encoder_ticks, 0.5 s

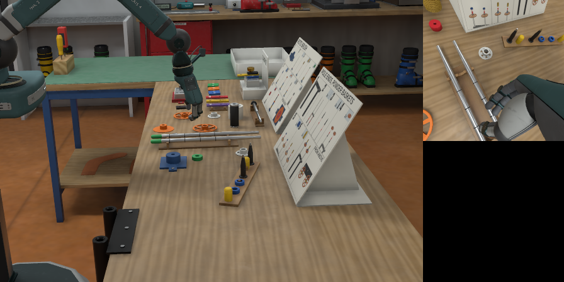R joints -5 42 93 37 73, 619 88 119, -13 57 -81, 38 -73 -57, 22, tips 15 28 124, 24 66 126, 6 66 125. Torso joints 618. Base. Camera 644 -1673 631, 2 94 -33, 100 -3 -2
1988,2528,3109,2474,2877,22,15,28,124,24,66,126,6,66,125,618,0,0,2048

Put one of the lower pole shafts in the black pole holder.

2012,2714,2798,2668,3057,23,15,28,125,24,66,126,6,66,125,618,0,0,2048
